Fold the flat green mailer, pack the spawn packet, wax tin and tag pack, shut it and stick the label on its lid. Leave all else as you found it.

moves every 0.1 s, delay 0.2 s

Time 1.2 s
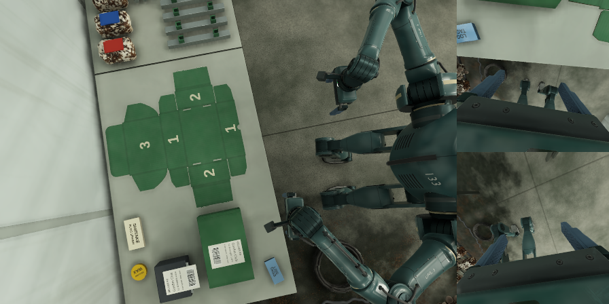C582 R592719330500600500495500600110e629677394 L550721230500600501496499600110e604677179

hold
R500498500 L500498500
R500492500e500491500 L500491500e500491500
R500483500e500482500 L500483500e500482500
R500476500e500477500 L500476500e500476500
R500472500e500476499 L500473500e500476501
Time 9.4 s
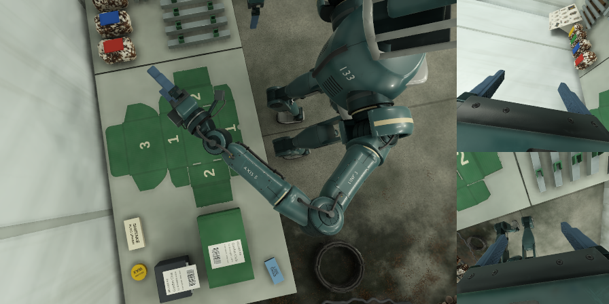C582 R521696398500600500489500599110e554654464 L458652320434497575488599494110e554655233

L538517506467523537500e506503494
L537527499466523534500e506502494
L534535492466523532500e505502495
L529542484466523528500e505503495
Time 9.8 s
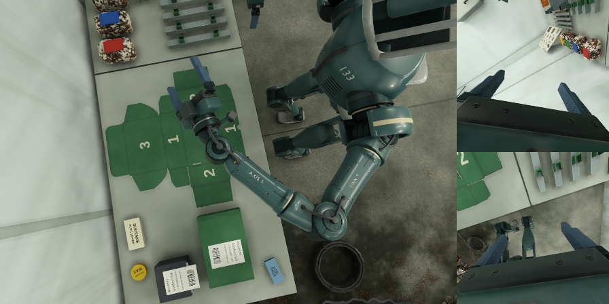C582 R521696398500600500489500599110e554654464 L474655324462506592432566468110e556657230

L525546477465522525500e505501496
L521547469465521522500e505500496
L517545462466520518500e505501496
L513542456467519514500e505501496
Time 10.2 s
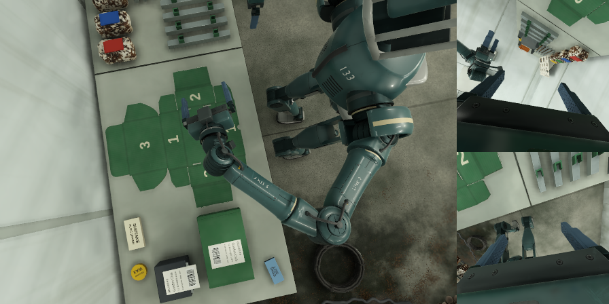C582 R521697398500600500489500599110e554654464 L486673316483541590405517474110e559658228

L510539452468517511500e504501497
L508534449470515509500e504500497
L508528447471514506500e504501497
L507522448473512504500e503502497
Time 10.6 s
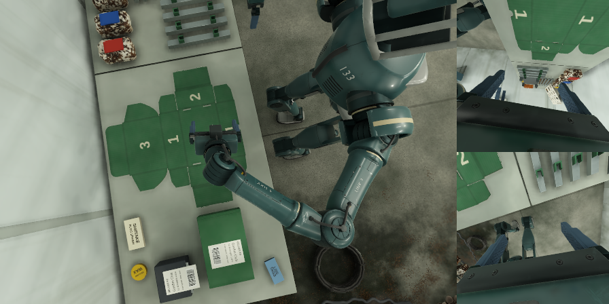C582 R521697398500600500489500599110e554654464 L491690297491575566401490498110e561658226

L506518450474511502500e503501498
L506514453477509501500e503500498
L506509457479507500500e503500498
L505505461482506499500e501500499
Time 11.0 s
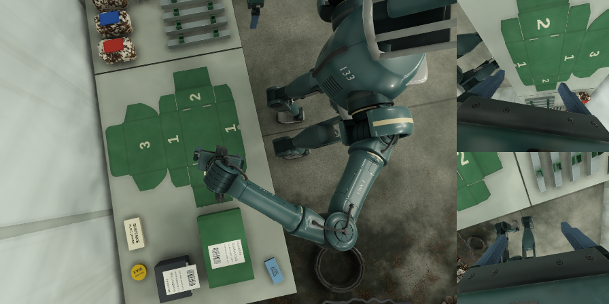C582 R521697398500600500489500599110e554654464 L493699276495594534403488520110e563659224

L505503466484505498500e502500499
L505502471487503498500e502500499
L504501477490502499500e501500499
L503500482492502499500e501500499
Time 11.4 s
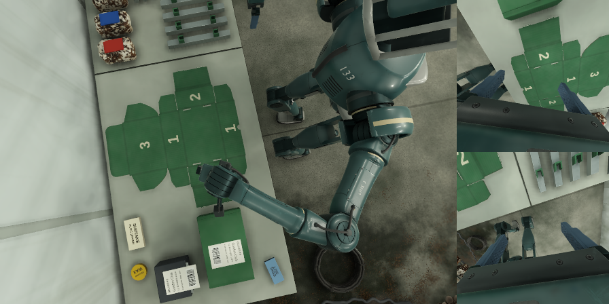C582 R521697398500600500489500599110e554654464 L495701260498599510405495530110e564659224

L502499488494501499500
L501500494
L501500498
hold
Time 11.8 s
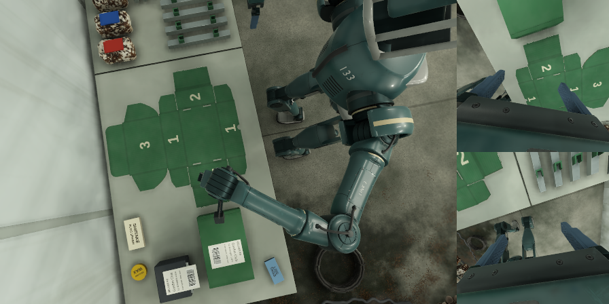C582 R521696398500600500489500599110e554654464 L497701254500600500405500532110e565659223

hold
R480510489500499502460 L481519497500492504460
R459520479500499504460 L463538493500484507460
R448527473500499504460 L453550490500480509460
